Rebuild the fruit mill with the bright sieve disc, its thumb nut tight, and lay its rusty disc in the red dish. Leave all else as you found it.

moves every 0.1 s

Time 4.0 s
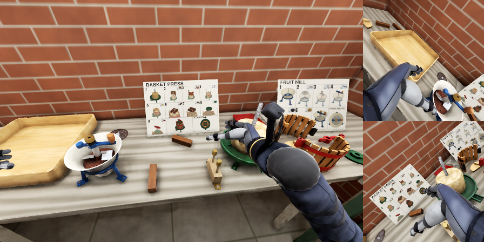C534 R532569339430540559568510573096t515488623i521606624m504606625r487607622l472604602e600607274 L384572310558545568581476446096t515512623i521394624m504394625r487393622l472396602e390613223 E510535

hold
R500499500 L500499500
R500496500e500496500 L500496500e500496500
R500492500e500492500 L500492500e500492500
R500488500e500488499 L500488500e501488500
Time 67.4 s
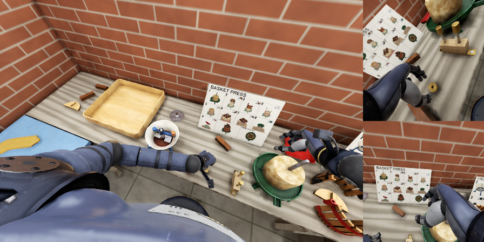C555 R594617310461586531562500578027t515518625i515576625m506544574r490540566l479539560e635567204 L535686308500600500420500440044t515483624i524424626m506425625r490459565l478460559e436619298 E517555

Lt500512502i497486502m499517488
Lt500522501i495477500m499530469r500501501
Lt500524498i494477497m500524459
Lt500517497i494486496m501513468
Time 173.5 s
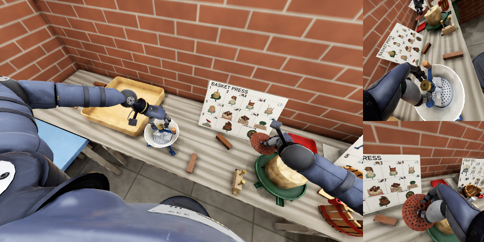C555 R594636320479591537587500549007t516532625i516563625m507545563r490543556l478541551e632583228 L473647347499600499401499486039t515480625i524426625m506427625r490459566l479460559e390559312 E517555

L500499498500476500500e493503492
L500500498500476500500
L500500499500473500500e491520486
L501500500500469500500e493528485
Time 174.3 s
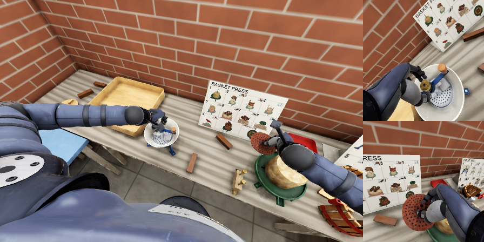C555 R594636320479591537587500549007t516532625i516563625m507545563r490543556l478541551e632583228 L474647347500600499460499408039t515480625i524426625m506427625r490459566l479460559e388576304 E517555

L501500500501447500500
L501500500501451501500
L501500499500462501500e532524514
L501500499499476501500
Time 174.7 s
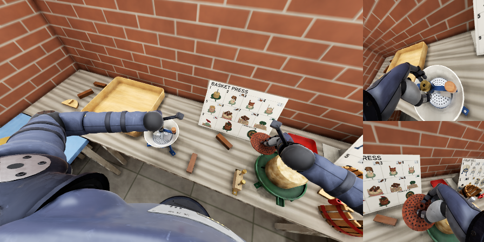C555 R594636320479591536587500549007t516532625i516563625m507545563r490543556l478541551e632583227 L474647347501600501529500404039t515480625i524426625m506427625r490459566l479460559e400589309 E517555

L501500500499489501500
L500501499
L500500499500500501500
hold
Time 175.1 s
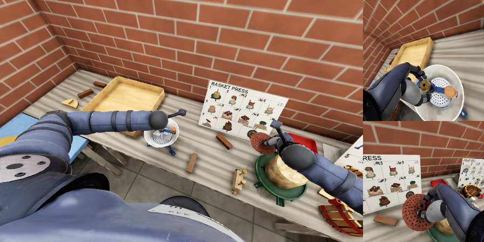C555 R594636320479591537587500549007t516532625i516563625m507545563r490543556l478541551e632583228 L474647347501600500539500408039t515480625i524426625m506427625r490459566l479460559e404591310 E517555

L500500500
Lt500495500i500504500m500505500
L500501500
L500501500t500495500i500504500m500505500
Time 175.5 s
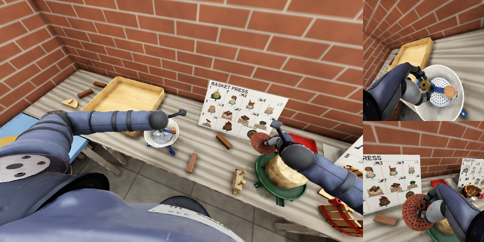C555 R594636320479591537587500549007t516532625i516563625m507545563r490543556l478541551e632583227 L474647347500600500539500408032t515476625i524429625m506430626r490459566l479460559e404591311 E517555

L500501500t500495500i500504500m500501500
Lt500496500i500504501
Lt499500500i500504501
Lt501487496i499505498m500508497r500500499
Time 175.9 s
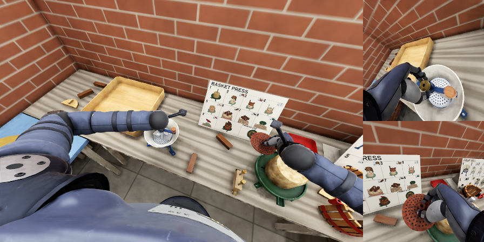C555 R594636320479591537587500549007t516532625i516563625m507545563r490543556l478541551e632583228 L474647347500600500539500408027t515473625i524433626m506431626r490459566l479460559e404591311 E517555

Rt500510497i501488496 Lt503472490i498513495m499515494r500500497l500500498
L500500499500506500500t504465485i498516493m499518492
L499500499500519500500m499518493r500500497l500500497
L499500500500532500500t504466485i498517494m500518493r500500497
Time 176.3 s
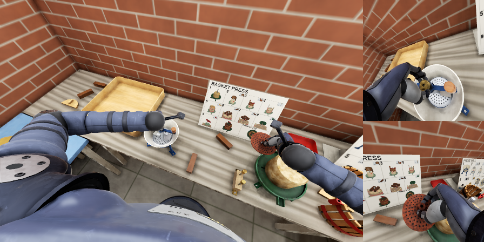C555 R594636320479591537587500549007t515532625i515562625m507545563r490543556l478541551e632583227 L474647347500600500520500402023t516470624i524434624m505433625r490459563l479460556e401589309 E517555

L499500500500541500500t504464483i497518494m500519492l501499498
L499500500500545499500t504462482i497519494m500520492r500500497l501499498e469468487
L499500500499547499500l500499498
L499500501500545499500r500500497l500500498
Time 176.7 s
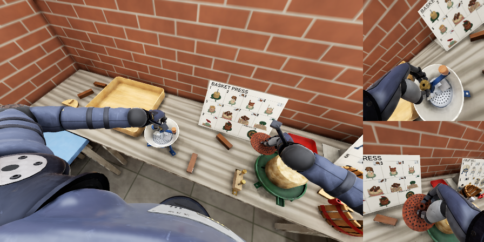C555 R594636320479591537587500549007t515532625i515562625m507545563r490543556l478541551e632583228 L474647347499600499454499411022t516470624i524434625m505433625r491459559l479459554e389577305 E517555

L499500500500541499500
L500500500500537499500r499499498l500500498e495478503
Rt502511497 L500500501499533499500
L500500501499530500500
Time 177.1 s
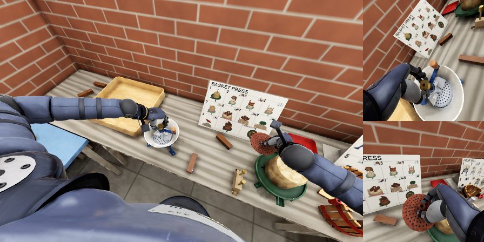C555 R594636320479591537587500549007t515532625i515562625m507545563r490543556l478541551e632583227 L473647347500600499415499447022t516471624i524434625m505433625r490459557l479459552e386567305 E517555

L500500501500528500500r500499499l500499499
L500500501500528500500
L500500501500528500500
L500500501500529500500
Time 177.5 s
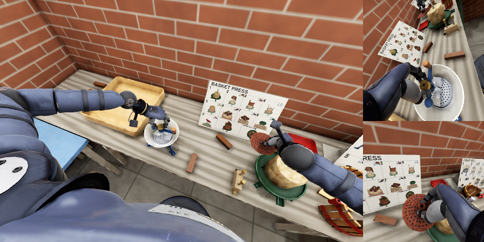C555 R594636320479591537587500549007t516532625i515562625m507545563r490543556l478541551e632583228 L473647347499600500402499481022t517471624i525434625m505433625r490458556l478458551e388565309 E517555

L500500501500532500500
L501500501500539500500
L501500501499542500500
L501500501499535500500
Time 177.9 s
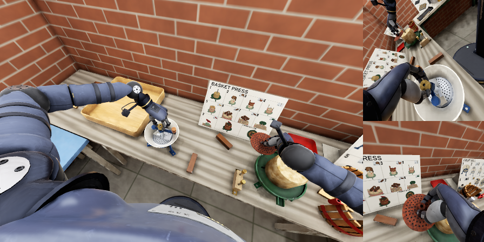C555 R594636320479591537587500549007t516532625i515562625m507545563r490543556l478541551e632583228 L473647347500600500409500541022t518471624i525434625m505434625r490458556l478458551e395569314 E517555

L501500500500525500500t501462482i496520493m500518492r500499499
L501500500500513500500
hold
hold
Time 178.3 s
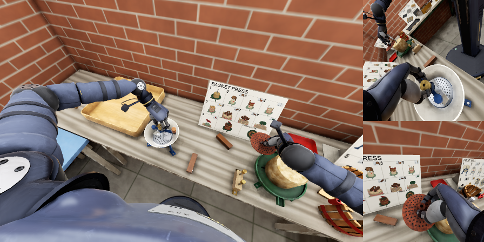C555 R594636320479591537587500549007t516532625i515562625m507545563r490543556l478541551e632583228 L473647348500600500417500555022t518471624i523433625m505434625r490457556l478458551e399571317 E517555

hold
L501500500500507500500t499462481
L501500500500514500500
L501500501500518501500
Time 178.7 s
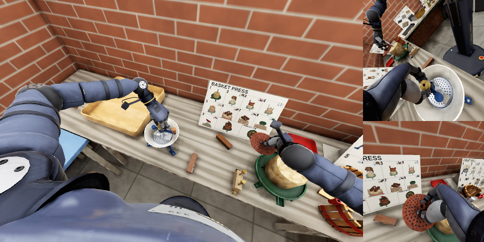C555 R594636320479591537587500549007t516532625i515562625m507545563r490543556l478541551e632583228 L473647348500600500425500566022t517470624i523433625m505434625r490457556l478458551e401571319 E517555

L501500501500521501500
L501500501500522501500
L502500500500522501500t499463482i498521492e519499512
L502500500500522500500
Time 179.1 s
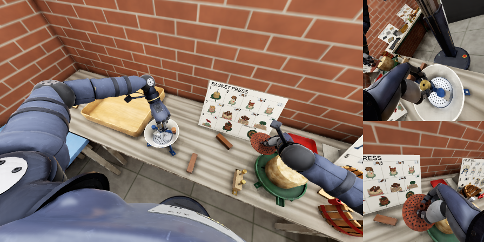C555 R594636320479591537587500549007t516532625i515562625m507545563r490543556l478541551e632583228 L473647348500600500449500586022t517470624i524433625m505434625r490457556l478458551e408572323 E517555

L501500500500522500500
L501500500500522501500
L502500500500522501500
L502500500500522501500t498463482
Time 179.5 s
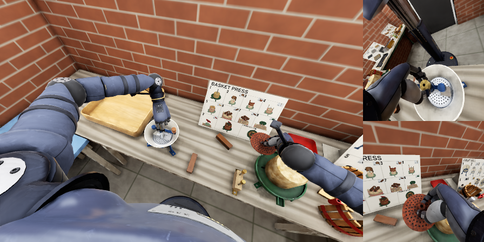C555 R594636320479591537587500549007t516532625i515562625m507545563r490543556l478541551e632583228 L474647348500600500479500598022t517470624i524433625m505434625r490457556l478458551e415572327 E517555

L501500500500523501500
L501499500500523501500e517497508
L501499500500522501500
L501500500500522501500
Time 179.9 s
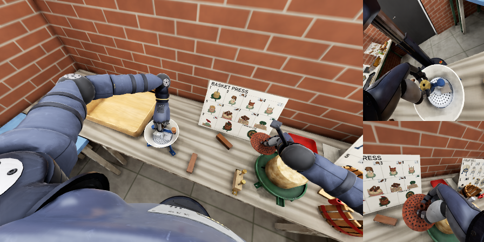C555 R594636320479591537587500549007t516532625i515562625m507545563r490543556l478541551e632583228 L474647348500600500508500600022t517470624i524433625m505434625r490457556l478458551e421571329 E517555

L501500500500523500500t496463482
L501499500501523500500
L501500500501522501500
L501500500500518501500
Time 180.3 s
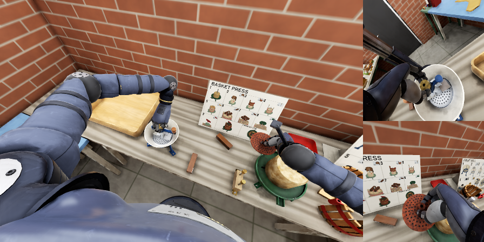C555 R594636320479591537587500549007t516532625i515562625m507545563r490543556l478541551e632583228 L474647348500600500542500591022t518470624i524433625m505434625r490457556l478458551e426571331 E517555

L501499500500514501500e508496503
hold
hold
L500500500500502500500t493463482
hold
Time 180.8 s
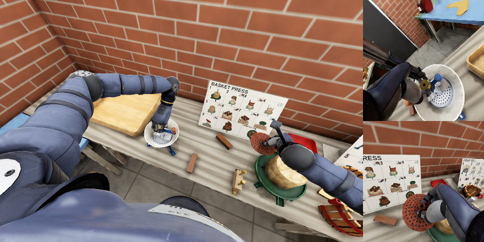C555 R594636320479591537587500549007t516532625i515562625m507545563r490543556l478541551e632583228 L474648348500600500549500587022t518470624i524433625m505434625r490457556l478458551e428570332 E517555

hold
L501499500501507501500
L501499500501512501500
L501500500500515500500
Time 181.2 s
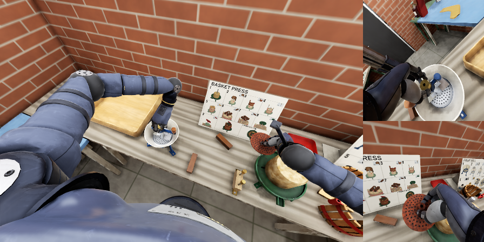C555 R594636320479591537587500549007t516532625i515562625m507545563r490543556l478541551e632583227 L474648348500600500558500582022t518470624i524432625m505434625r490457556l478458551e429570332 E517555

L500500500500516500500t492463482
L500499500500515500500
L500499500500511500500
L500500500500507500500
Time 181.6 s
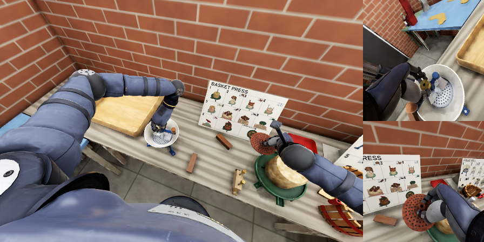C555 R594636320479591537587500549007t516532625i515562625m507545563r490543556l478541551e632583227 L474648347500600500570500571022t518470624i524432625m504434625r490457556l478458551e430570332 E517555

Lt491463482
hold
hold
L500499500500506500500
L500499500500510500500
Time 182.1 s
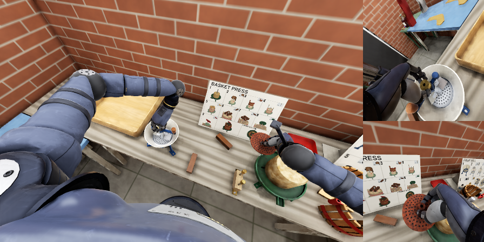C555 R594636320479591537587500549007t516532625i515562625m507545563r490543556l478541551e632583227 L474647347500600500573500568022t518470624i524432625m504434625r490457556l478458551e430570333 E517555

L500500500500514500500
L500500500500515500500
L500499500500513500500
L502499498500510500500e503495502
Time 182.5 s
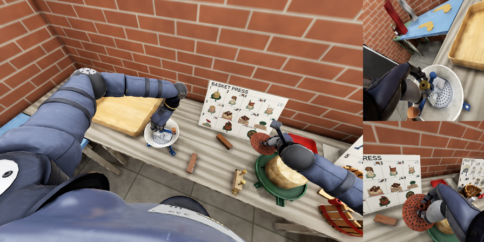C555 R594636320479591536587500549007t516532625i515562625m507545563r490543556l478541551e632583227 L474647348500600500584500554022t518470624i524435625m504433625r490457556l478458551e431569333 E517555

L502500498500506500500
hold
hold
hold
L502499497t495481493i499510497m501511496
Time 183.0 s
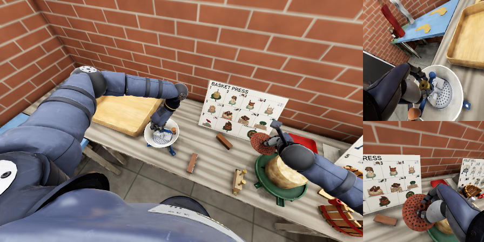C555 R594636320479591537587500549007t516532625i515562625m507545563r490543556l478541551e632583227 L474647348500600500586500551021t518470624i524435625m504433625r490457556l478458551e432568333 E517555

L502498497t501500500i500500501m500501500
Lt500501500i500499500m500499500
L502497498t498502500i499498500m500497500
L501488499t497503499i499497499m500496499
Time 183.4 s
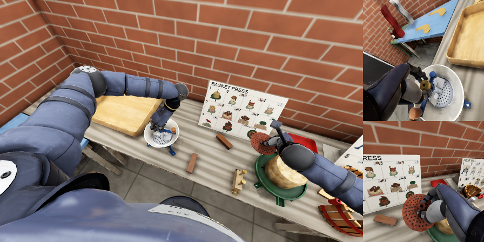C555 R594636320479591537587500549007t516532625i515562625m507545563r490543556l478541551e632583227 L474647347500600500586500550026t520472624i524432625m504431626r490457556l478458551e431567333 E517555

L500479499500499500500t497510500i499493500m500492500r500501502l500501501e498483503
L499476500501488501500t497510500i500491500m501494500r500503503l501503503e497479503
R499498499 L497477501501476503500i500496500m502497500r500502506l501502505e495485501
R495491500500497500500 L496483502501467504500t498502500r500501504
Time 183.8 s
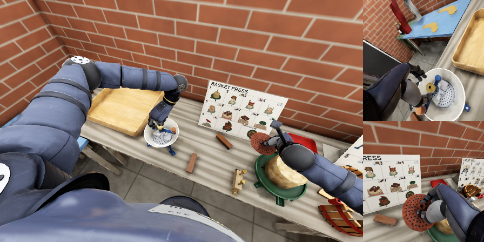C555 R593636320479591537587500549007t516532625i515562625m507545563r490543556l478541551e632583228 L474637348498600501576501565044t516482624i524423625m505424625r490460559l479461554e430560334 E517555

R490483501500494500500 L496489502502462505500l500500502
R487478500500492500500 L496493502501460505500r500500502l500500502
R485474500500490500500 L496492502501460505500e487500496
R484473500500490500500 L496492502501460505500r500500502l500500502e484499495
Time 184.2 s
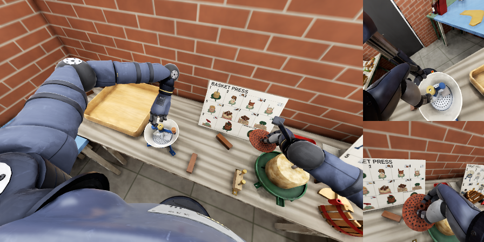C555 R588627320475591534581500559007t516532625i515562625m507545563r490543556l478541551e633580228 L472633348490599499527503596043t515482624i524424625m506424625r490460563l479461557e425561333 E517555

R485473500500490500500 L496492502501460505500r500500502l500500502e481498494
R485474500500490500500 L495493502500460505500r500500502e479499493
R485474500500490500500 L495492503499460504500r500500502l501500502e476498491
R487478500500491500500 L495492503498460504500e473501488
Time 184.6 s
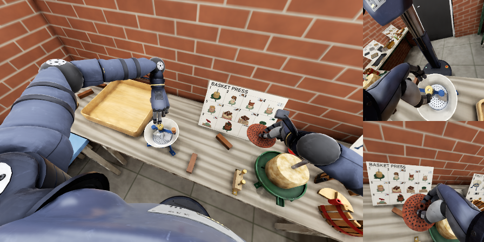C555 R581616320471591530571500570007t516532625i515562625m507545563r490543556l478541551e634576230 L470630349485598491466503594043t515482624i524424625m506424625r490460565l479461559e416560330 E517555

R490483500500493500500 L495492503498460504500
R494490500 L495492502497460503500
L494492503496460503500
L494492503496460503500e469494480
